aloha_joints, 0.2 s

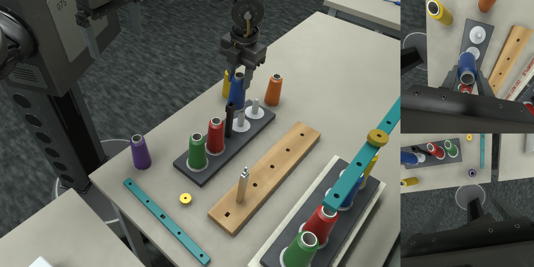R joints 145 27 -93 131 -70 52 -138, 321 -150 362, 0 0 -100, -35 -94 0, 110. L joints 119 -6 -121 74 -65 37 54, 568 8 188, -1 0 -100, 90 -44 -1, 41. Torso joints 631. Base. Camera 657 -658 715, -19 64 -75, 96 28 0
[2.069, -0.106, -2.114, 1.289, -1.127, 0.646, 0.943, 0.37, 2.539, 0.470, -1.616, 2.279, -1.224, 0.901, -2.405, 1.00, 0.631, 0.000, 0.000, 0.000]

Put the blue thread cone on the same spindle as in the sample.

[2.042, -0.152, -2.169, 1.181, -1.109, 0.678, 0.891, 0.25, 2.539, 0.469, -1.615, 2.280, -1.223, 0.900, -2.402, 1.00, 0.631, 0.000, 0.000, 0.000]
